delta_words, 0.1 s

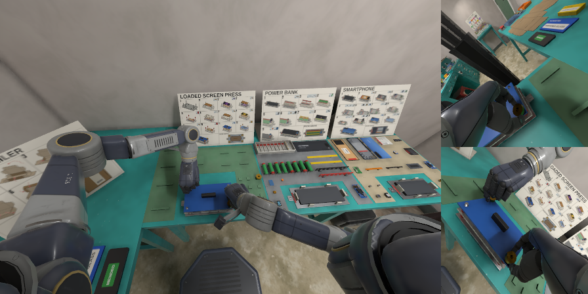R 43 593 216, 0 100 0, -39 -1 92, 10, tips 7 30 123, 16 66 125, 6 45 63, -10 43 56, -22 41 51. L -137 593 285, 0 100 0, 1 0 100, 13, tips 19 -27 125, 15 -65 125, 7 -45 63, -10 -41 56, -22 -41 51. Base. Camera 667, 0 76 65, 100 0 0

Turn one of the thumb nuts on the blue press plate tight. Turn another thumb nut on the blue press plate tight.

R left 2 near 2 tipaway 0 open 6t503494500i500504500m500500501r500500500l500500500 L left 1 away 1 tipaway 0 open 5t499505500i500496500m500500501r500500501l500500500 B500500500
